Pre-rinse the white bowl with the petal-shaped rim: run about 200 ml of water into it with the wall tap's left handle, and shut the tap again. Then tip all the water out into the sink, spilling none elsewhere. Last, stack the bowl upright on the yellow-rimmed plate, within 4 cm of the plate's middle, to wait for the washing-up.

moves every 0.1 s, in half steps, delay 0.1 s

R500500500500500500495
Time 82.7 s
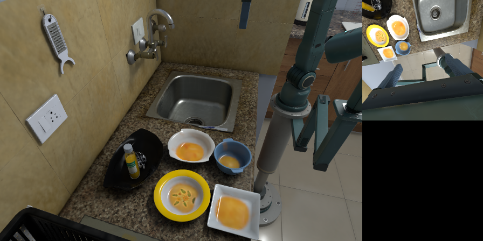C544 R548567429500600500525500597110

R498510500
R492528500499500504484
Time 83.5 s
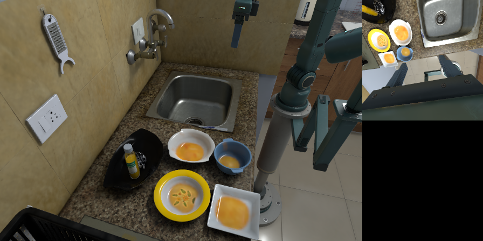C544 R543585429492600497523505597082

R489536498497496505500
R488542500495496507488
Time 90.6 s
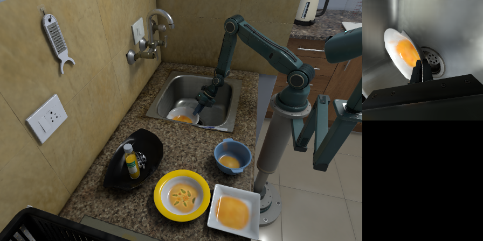C544 R515722494445578472570562535005

hold
hold
R500500500502500500531
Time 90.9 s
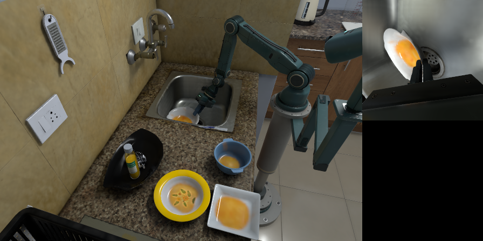C544 R515722494444578472570562535005

hold
hold
hold
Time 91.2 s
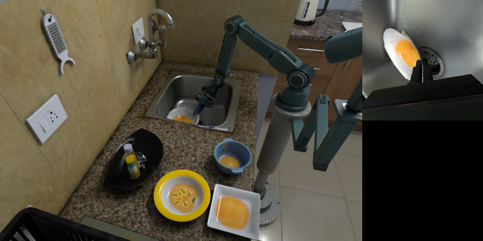C544 R515722494444578472570562535009

R500500500
hold
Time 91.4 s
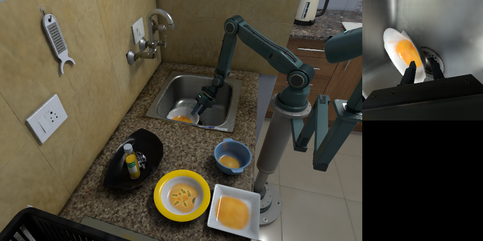C544 R515722494445579473570562535036

R505492503
R514480507
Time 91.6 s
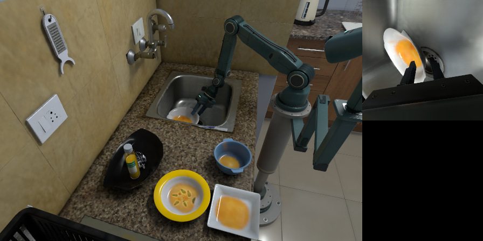C544 R515722494445579473570562535036

R523458512502500500500
R527434511508500500500
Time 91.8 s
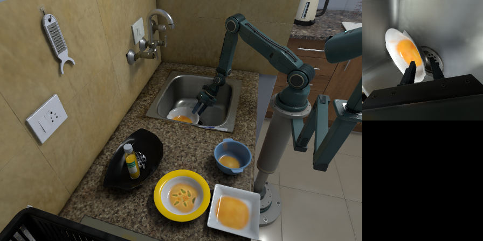C544 R517719495445579473570562535036

R515414505517500503500
R497400495529502504500
